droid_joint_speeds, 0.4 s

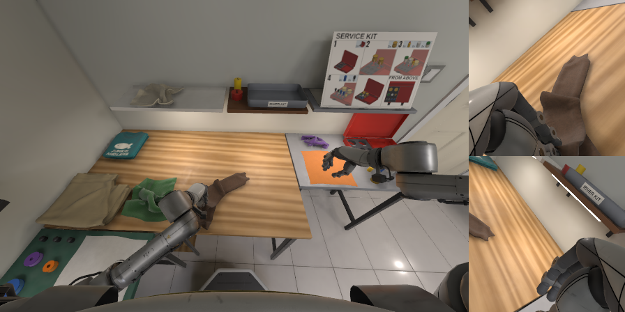R joints 71 102 -111 130 20 -13 65, 495 -379 242, 8 5 -100, 86 50 9, 20, tips 16 32 134, 25 68 135, 6 69 136, -11 70 131. L joints 2 29 -46 129 -3 -77 41, 446 135 77, 3 -1 -100, -97 25 -3, 0, tips 17 -41 135, 25 -52 135, 8 -53 136, -11 -51 132. Torso joints 819. Base. Head 0 48. Camera 132 -2 736, 67 0 -75, 0 -100 0

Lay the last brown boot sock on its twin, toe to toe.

[0.00, 0.00, 0.00, 0.00, 0.00, 0.00, 0.00, 0.81, 0.000, 0.000, 0.000, 0.000, 0.000, 0.000, 0.000, 0.000, 0.000, 0.000, 0.000, 0.000, -0.23, -0.05, -0.04, -0.04, -0.24, 0.04, 0.12, 1.00, 0.000, 0.000, 0.000, 0.000, 0.000, 0.000, 0.000, 0.000, 0.000, 0.000, 0.000, 0.000, 0.000, 0.000, 0.000, 0.000, 0.00, 0.00]
